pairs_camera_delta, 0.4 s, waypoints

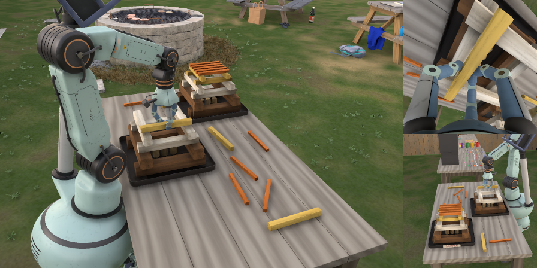R -128 -37 1186, -2 86 52, -34 -49 80, 14, tips 0 -22 146, 6 10 141, -6 10 141. Base. Camera 763, 2 -86 -52

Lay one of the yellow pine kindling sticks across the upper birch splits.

position x=+0 y=+5 z=+4 rotation rx=+0.1 ry=+0.1 rz=-0.1 grip=+12 thumb thumb_x=+0 thumb_y=-3 thumb_z=-1 index index_x=+13 index_y=+4 index_z=+4 middle middle_x=-14 middle_y=+3 middle_z=+4 | base forward=+0 left=+0 turn_left=+0.0
